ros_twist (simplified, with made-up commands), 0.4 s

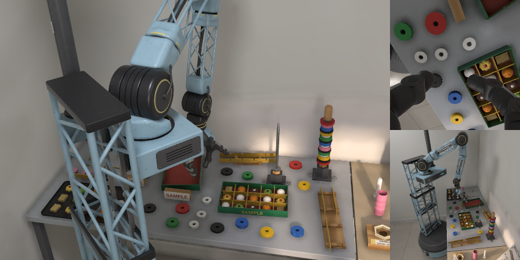R 356 203 964, 0 0 -100, 95 31 0, 45, tips 0 -41 175, 30 123 158, 0 27 176, -30 123 158. Base. Camera -409 -1048 2009, 44 74 -51, 84 -54 -6

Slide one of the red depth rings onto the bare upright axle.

twist: {linear: {x: -0.117, y: 0.069, z: -0.183}, angular: {x: 0.00, y: 0.00, z: -0.45}}
gripper: {position: 0.052}
thumb: {thumb_x: 0.000, thumb_y: 0.006, thumb_z: -0.001}
index: {index_x: 0.000, index_y: 0.000, index_z: 0.000}
middle: {middle_x: 0.000, middle_y: 0.000, middle_z: 0.000}
ring: {ring_x: 0.000, ring_y: 0.000, ring_z: 0.000}
cmd_vel: {linear: {x: 0.000, y: 0.000}, angular: {z: 0.000}}
